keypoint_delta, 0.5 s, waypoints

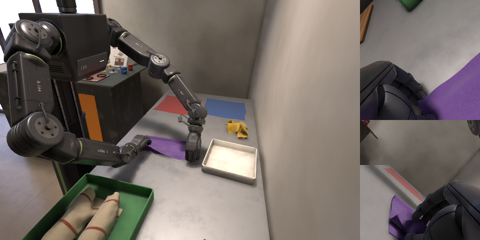R -161 559 768, 20 79 58, 25 -62 75, 18, tips 13 24 104, 17 55 106, 3 55 105, -11 55 102, -23 57 91. L 58 564 707, 3 99 15, 22 -16 96, 21, tips 13 -23 104, 17 -56 105, 3 -56 105, -11 -56 102, -23 -58 92. Base. Camera 1383, 1 48 88, 100 -3 0

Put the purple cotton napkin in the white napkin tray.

R496492487497507487501504495t500499500i500500500m500501500r500501500l499500501 L498491492498502497498500488t500502500i500498500m500498500r500498500l500498500 B500500500
